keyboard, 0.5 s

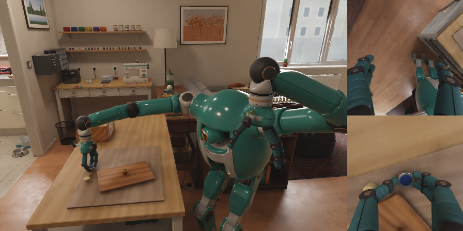R -425 630 985, 0 100 -1, 15 1 99, 28, tips 0 -22 145, 12 23 147, -12 23 147. L 231 327 581, 0 100 0, -71 0 71, 126, tips 0 75 145, 12 -74 147, -12 -74 147. Base. Camera 662, 0 34 94, 100 1 0

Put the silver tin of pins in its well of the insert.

R> a3 r55 w32 q1 x15 index 0 -1 -1 middle 0 -2 -2
